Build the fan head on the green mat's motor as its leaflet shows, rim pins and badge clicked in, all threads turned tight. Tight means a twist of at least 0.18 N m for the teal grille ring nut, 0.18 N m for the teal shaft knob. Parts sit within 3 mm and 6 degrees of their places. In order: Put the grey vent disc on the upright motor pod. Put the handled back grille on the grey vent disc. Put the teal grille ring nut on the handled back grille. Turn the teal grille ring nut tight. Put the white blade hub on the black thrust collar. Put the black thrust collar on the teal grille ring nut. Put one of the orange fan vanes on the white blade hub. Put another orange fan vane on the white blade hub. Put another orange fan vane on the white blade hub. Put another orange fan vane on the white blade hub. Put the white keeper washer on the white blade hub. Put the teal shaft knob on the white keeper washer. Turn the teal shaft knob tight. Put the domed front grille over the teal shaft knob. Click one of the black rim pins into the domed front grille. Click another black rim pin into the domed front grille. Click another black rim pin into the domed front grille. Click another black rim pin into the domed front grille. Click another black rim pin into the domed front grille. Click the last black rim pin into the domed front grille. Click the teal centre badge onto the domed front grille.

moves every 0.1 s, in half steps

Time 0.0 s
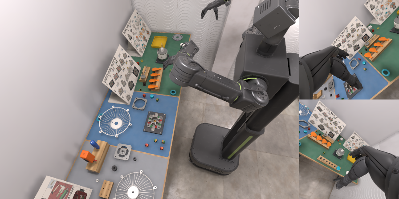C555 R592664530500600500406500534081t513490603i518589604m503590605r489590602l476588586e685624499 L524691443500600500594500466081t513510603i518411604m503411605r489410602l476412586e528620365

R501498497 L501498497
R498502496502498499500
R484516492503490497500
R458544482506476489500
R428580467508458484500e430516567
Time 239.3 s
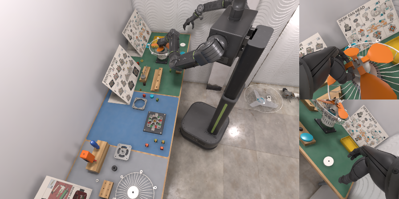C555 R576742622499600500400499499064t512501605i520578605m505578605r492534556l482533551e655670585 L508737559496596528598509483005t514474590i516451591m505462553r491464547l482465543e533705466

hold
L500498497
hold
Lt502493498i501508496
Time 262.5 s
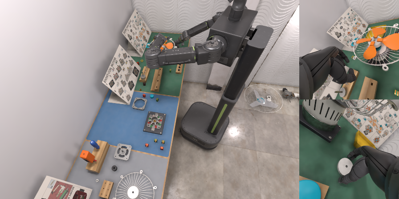C555 R542778593499600501408499539064t513501605i520579606m505578605r491533555l482533550e628696576 L497723526510599509565500424012t514478590i515444592m505463562r492466555l482466549e496660431

Rt500516500i499493500m500492499r500500497l501500498
Rt501516500i500494500m500492500l501500498
Rt501516499i500494500m500494500r500500498l501500498
Rt501514499i500494500m500494500r500500498
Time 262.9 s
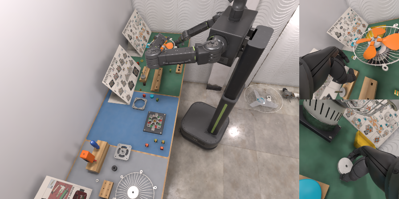C555 R542778593500600501408499539049t513509605i519571606m505570605r492533553l483533548e628696576 L498723526510599509565500424012t514478590i515444592m505463562r492466555l482466549e496660431

Rt501514498i500494499m500493499r500500498l500500498
Rt501515498i500494499m500492499r500500498l500500498
Rt500516498i500494499r500500498
Rt500517498m500492499r500500498l500501498
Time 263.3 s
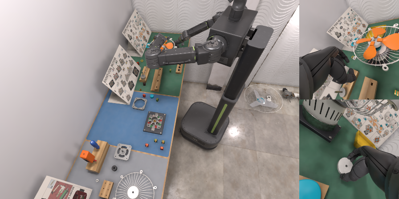C555 R542778593500600501408499539046t513510605i520568605m505568605r492533550l482533545e628696576 L497723526510599509565500424012t514478590i515444592m505463562r492466555l482466549e496660431

R502488499i500494500r500501498
R502470499
R502444499
R500420497
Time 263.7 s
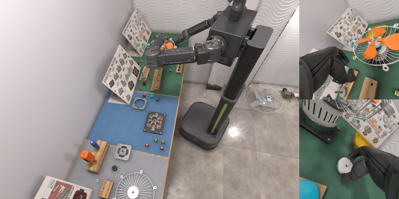C555 R541774593499600501408499539045t512511605i520569606m505568605r492534548l482534544e629695577 L497723526510599509565500424012t514478590i515444592m505463562r492466555l482466549e496660431

R504404502500498500500t501516497i499493499m500491498r500501499l500501499
R504392505500494500500
R507380512498488501500
R510372520498480501500e527422535
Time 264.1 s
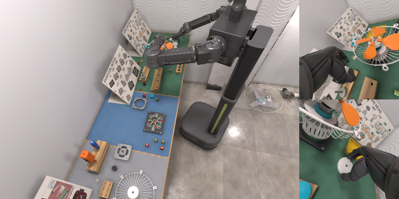C555 R542757594499600501407499537045t512511604i520569605m505568605r492535548l482535543e635686582 L497723526510599509565500424012t514478590i515444592m505463562r492466555l482466549e496660431

R511366524499476498500
R510364523499472498500
R501374512499466498500t502516498r500501499
R489388498498460501500
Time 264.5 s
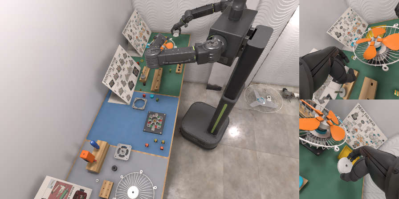C555 R543738598499600501403499524045t512511604i520569605m505568605r492535548l482535543e639673587 L497723526510599509565500424012t514478590i515444592m505463562r492466555l482466549e496659431

R474414482498456501500
R463436468500452500500
R455458457500452500500
R449474449500452500500
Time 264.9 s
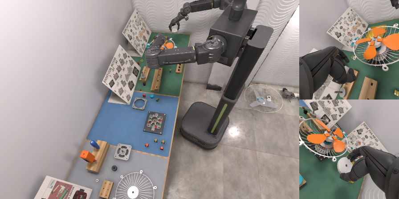C555 R538723594499600501400499495045t514511604i520569605m505568605r492536547l482535543e635670588 L497723526510599509565500424012t514478590i515444592m505463562r492466555l482466549e496659431

R448486444500452500500
R445492441500452500500
R446496438500452500500
R445498437500452500500
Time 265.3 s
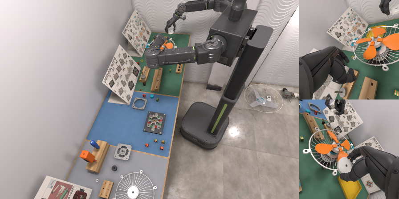C555 R529721585499600500406499467045t514511604i520569605m505568605r492536547l482535543e624673587 L497723526510599509565500424012t514478590i515444592m505463562r492466555l482466549e496659431

R445498437500452500500
R443498438500452500500e416506478
R443498438498454501500t500516498
R444500439501454502500
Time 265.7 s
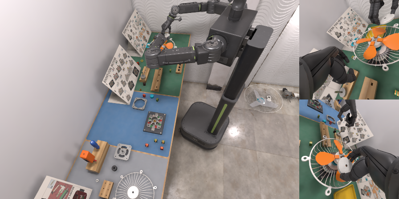C555 R519722575500600500419499442045t514511604i520569605m505568605r492536547l482535543e611674584 L497723526510599509565500424012t514478590i515444592m505463562r492466555l482466549e496660431

R449506443501456502500
R456518448501460502500
R467530460500470500500
R481538474500482500500
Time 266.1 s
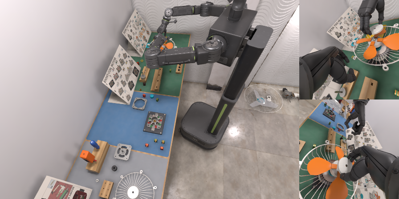C555 R510724566499600499435499424045t513511604i520569605m505568605r492536547l482535543e598676578 L497723526510599509565500424012t514478590i515444592m505463562r492466555l482466549e496659431

R493532488
R499518496
hold
hold
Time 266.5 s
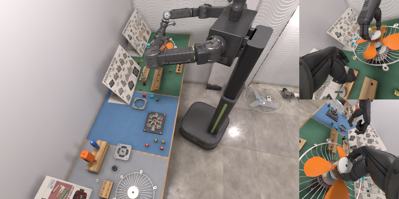C555 R509728565499600499438499422045t513511604i520569605m505568605r492536547l482535543e595678576 L497723526510599509565500424012t514478590i515444592m505463562r492466555l482466549e496659431

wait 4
R504498499
hold
hold
hold
R502500499501500502500
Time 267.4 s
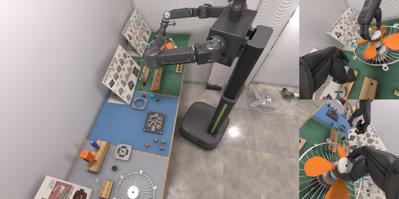C555 R509728565499600500438499422045t513511604i520569605m505568605r492536547l482535543e596678576 L497723526510599509565500424012t514478590i515444592m505463562r492466555l482466549e496660431

R502502499504500505500t499516498
R502504499503500508500
R502506499503500508500
R500508497
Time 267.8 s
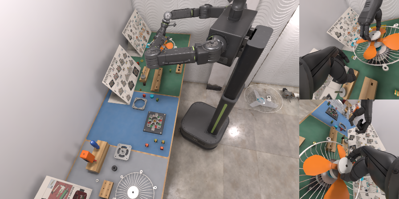C555 R509729565496600501438498422045t512510604i520568605m505568605r492536547l482535543e597679576 L497723526510599509565500424012t514478590i515444592m505463562r492466555l482466549e496660431

R500510497
R502512499
R502512499t501516498m500490497
R502512499
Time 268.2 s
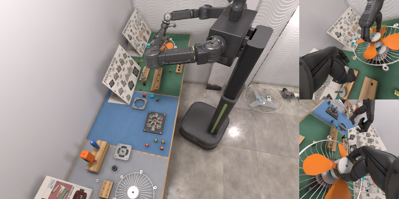C555 R509732565495600502438498422045t512510604i520568605m505568605r492536547l482535543e597680576 L497723526510599509565500424012t514478590i515444592m505463562r492466555l482466549e496660431

R502512499
R502512499
R502512499
R503510498
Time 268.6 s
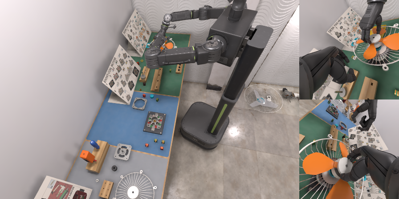C555 R509734565495600502438498422045t512510604i520568605m505567605r492536547l482535543e596681575 L497723526510599509565500424012t514478590i515444592m505463562r492466555l482466549e496660431

hold
hold
R502498499
hold
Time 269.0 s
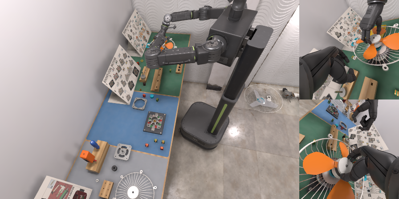C555 R509734565495600502438498422045t512510604i520568605m505567605r492536547l482535543e596681575 L497723526510599509565500424012t514478590i515444592m505463562r492466555l482466549e496660431

Rt502517498i499494500m500491498
hold
hold
hold
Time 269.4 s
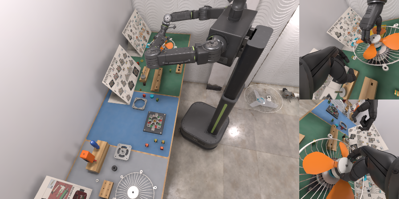C555 R509734565495600502438498422045t513510605i520568606m505567605r492536547l482535543e596681575 L497723526510599509565500424012t514478590i515444592m505463562r492466555l482466549e496660431

hold
R504500499500494500500
R504500499500488500500
R503500498500480500500
R503500498501472502500
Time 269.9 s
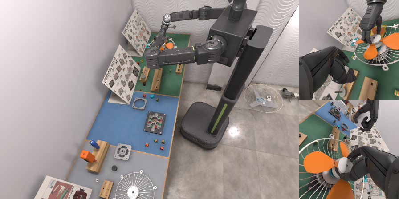C555 R509734565495600501442498418045t513511605i519569606m505568605r492536547l482535543e595681574 L497723526510599509565500424012t514478590i515444592m505463562r492466555l482466549e496659431

R502500499501466502500
R502500499500462500500
R503500498500464500500t499516498e454484475
R502500496500466500500
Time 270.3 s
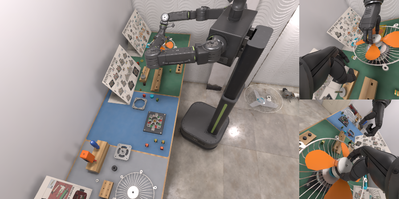C555 R509734565494600500460498408045t514511605i519569606m505568605r492536547l482535543e589680571 L497723526510599509565500424012t514478590i515444592m505463562r492466555l482466549e496659431

R503500498500474500500e463478481
R502500499500482500500
hold
hold
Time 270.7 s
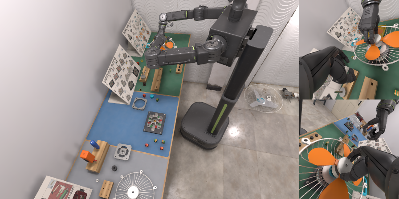C555 R509734565495600499472498404045t514510605i519569606m505568605r492536547l482535543e585677569 L497723526510599509565500424012t514478590i515444592m505463562r492466555l482466549e496659431

R503502498500498500500
hold
hold
hold
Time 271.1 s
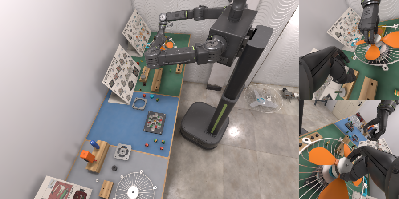C555 R509734564495600500473498404045t513510605i519569606m505568605r492536547l482535543e585677568 L497723526510599509565500424012t514478590i515444592m505463562r492466555l482466549e496659431

R502498499
hold
hold
hold
hold
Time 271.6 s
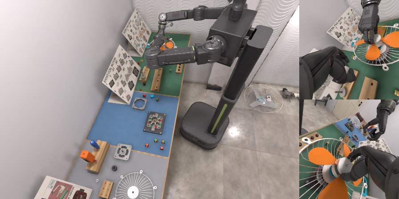C555 R509734565495600499473498404045t513510605i519569606m505568605r492536547l482535543e584676568 L497723526510599509565500424012t514478590i515444592m505463562r492466555l482466549e496659431

R503500498t499512499i499495500m501494499 L496486488
Rt500503500i500499500m500498500 L488472477
R503502498t500499500i500501500m500501500 L475450461
Rt500499500i500502500e493490498 L467434450
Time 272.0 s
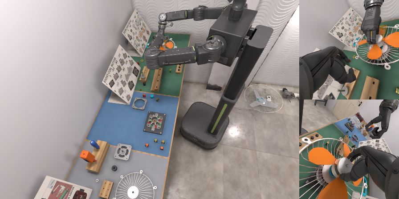C555 R509734565495600499473498404047t513509605i520569606m505569605r492536547l482535543e584677568 L495719522510599510566500424012t514478590i515444592m505463562r492466555l482466549e496657427

Rt500498500i500502500m500502500 L465426444
R504500499t500498500i500503500m500502500 L465428444
Rt500493500i500507500m500506500r500500501l500500501 L471440455
Rt500491500m500506500r500499503l500499503 L479456468
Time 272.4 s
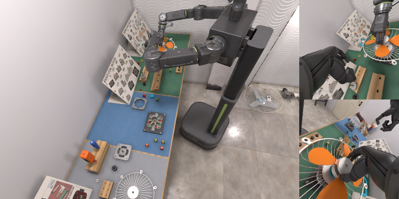C555 R509734564495600500473498404053t512507605i520573606m505571605r492536547l482535543e584675569 L489707513510599510566501424012t514478590i515444592m505463562r492466555l482466549e496651416

Ri500504500r500497504 L490474483
R503496500t500497500r500499505l501499504
R504484499t500501500l500500503
R503468498r500500503e502478509
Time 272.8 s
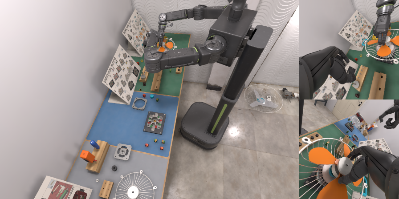C555 R509734565495600499473498404064t512500605i520577606m505576605r492534552l482534547e584675569 L487704511510599509565500424012t514478590i515444592m505463562r492466555l482466549e497650414

R504446495500502500500e507464520
R502432486500504500500t500502500i500499500m500497501r500500503l501499502e511454524
R504438462500510500500t500507500i500494500m500495501e519460528
R503452435499518498500t500510500i500490500m500495500
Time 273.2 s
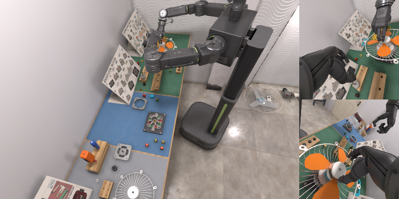C555 R508724562494600500470498404059t513503605i520575606m505574606r492534555l482533549e587668574 L487704511510599509565500424012t514478590i515444592m505463562r492466555l482466549e497650414

R503472405498528497500t500504500m500495500
R501488382498534497500t500504500i500497500m500495500
R500502367498538497500t500500499m500499500
R499512363498538497500t500506499i500498499m500498499r500500499e492490496
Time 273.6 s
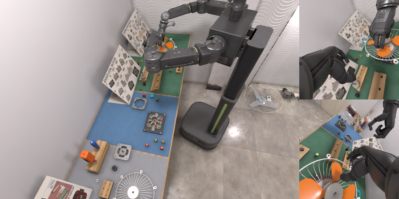C555 R508721547496600501456499410047t513509605i520568606m505568606r492534556l483533550e591666577 L487704511510599509565500424012t514478590i515444592m505463562r492466555l482466549e497650414

R499532366496538498500t500501500i500498500m500498500r499500500
R499552376496536498500t500503501m500497500
R500574394497530500500t500508500i500496500m500495500r500500499l500500499
R501584414497524500500t500501500i501500500m500499500r501500500l500500501
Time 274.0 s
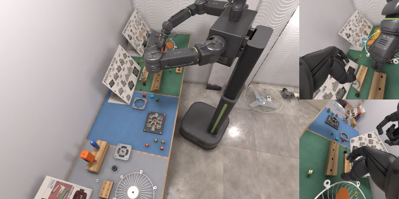C555 R508729524499600501436500423040t513513605i520566606m505566605r491534555l482533550e587666574 L487704511510599509565500424012t514478590i515444592m505463562r492466555l482466549e497650414

R501576442498516501500t500499500i500501500m500501500l500500501
R501558462498510501500r500500501l500500501
R503534480e489514486
hold
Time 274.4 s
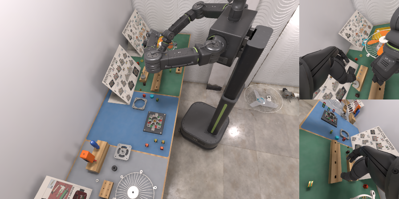C555 R508740516499600500430499428041t513513605i520566606m505566605r492534556l482533551e583671569 L487704511510599509565500424012t514478590i515444592m505463562r492466555l482466549e497650414

R503504498
hold
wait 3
L504498502
L505498504
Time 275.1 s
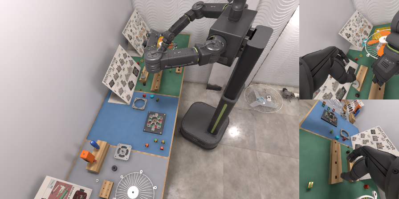C555 R508741515499600500430499428041t513513605i520566606m505566605r492534556l482533551e583671569 L487704511510599509565500424012t514478590i515444592m505463562r492466555l482466549e497650414

hold
hold
hold
B500500501
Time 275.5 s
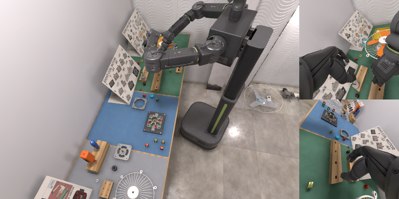C555 R508741515499600500430499428041t513513605i520566606m505566605r492534556l482533551e583671569 L488704512510599509565500424012t514478590i515444592m505463562r492466555l482466549e497650414

B501500507
B503501520
B505502535
B507502548
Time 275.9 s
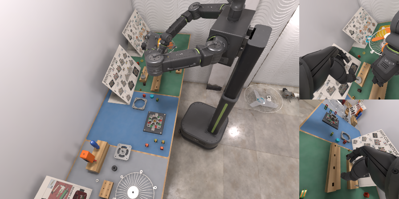C555 R503741508499600499436499423041t513513605i520566606m505566605r492534556l482533551e576671567 L483704502510599510571500430012t514478590i515444592m505463562r492466555l482466549e498650408

B509502558
B510503566
B511504572
B511504574
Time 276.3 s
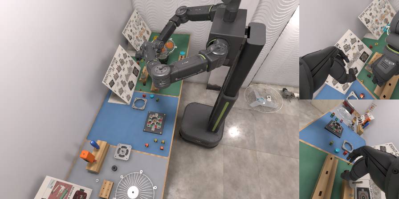C555 R491741485499600499453499412041t513513605i520566606m505566605r492534556l482533551e552671559 L472704475507599512584500445012t514478590i515444592m505463562r492466555l482466549e506650387

B511503572
B510503568
B509503561
B508502551
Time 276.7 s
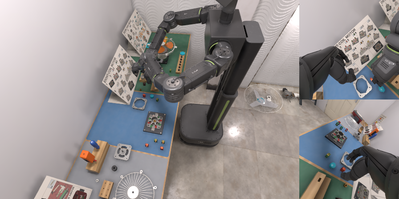C555 R484741460499600499471499404041t513513605i520567606m505566605r492534556l482533551e528671544 L468704448505599513593500463012t514478590i515444592m505463562r492466555l482466549e519650367

B506501538
B504501524
B501501511
hold
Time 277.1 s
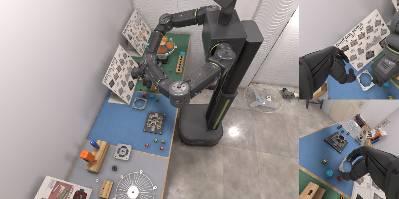C555 R483741453499600499477499403041t513513605i520567606m505566605r492534556l482533551e520671538 L468704439504599514595500469012t514478590i515444592m505463562r492466555l482466549e525650360

hold
hold
hold
hold
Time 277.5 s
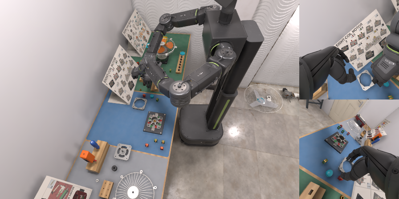C555 R483741453499600499477499403041t513513605i520567606m505566605r492534556l482533551e520671538 L468704439504599513595500469012t514478590i515444592m505463562r492466555l482466549e526650360

R502518500
R504538500
R504560500
R502570500
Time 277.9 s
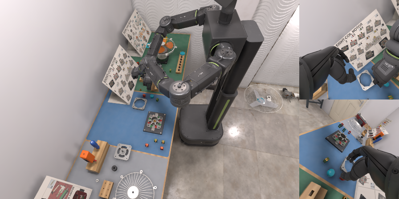C555 R483748452499600499477499403041t513513605i520567606m505566605r492534556l482533551e521674536 L468704439504599513595500468012t514478590i515444592m505463562r492466555l482466549e526650360

R502578500
R504580498500500500500
R504582498
R504580500e516550464
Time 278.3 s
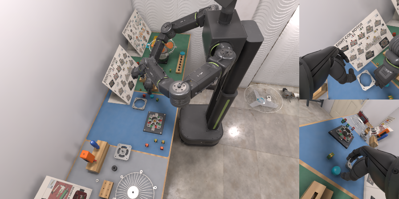C555 R483762452500600499477499403041t513513605i520567606m505566605r492534556l482533551e523684531 L468704439504599513595500469012t514478590i515444592m505463562r492466555l482466549e526650360

R504568500
R502554500
R502532500
R502514500
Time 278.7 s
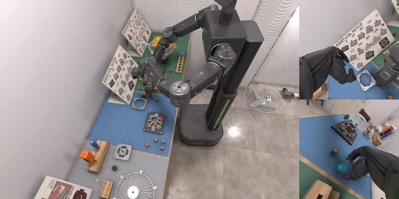C555 R483771452500600499477499403041t513513605i520567606m505566605r492534556l482533551e526690527 L468704439504599513595500469012t514478590i515444592m505463562r492466555l482466549e526650360

hold
hold
hold
R504508502
R504518502
